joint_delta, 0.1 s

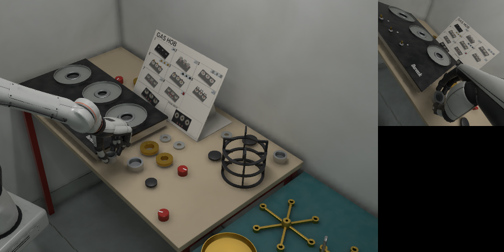R joints 43 -14 135 30 45 -84, 430 -196 68, -1 0 -100, 100 2 -1, 34, tips 22 40 176, 34 96 178, 9 95 178, -14 59 80, -31 59 73. Torso joints 367. Base. Camera -559 -1076 1187, 69 39 -61, 50 -87 0

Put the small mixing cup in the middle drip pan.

R452490456434525598485t501507498i499496499m500496499r500501499l501500500 B500500500
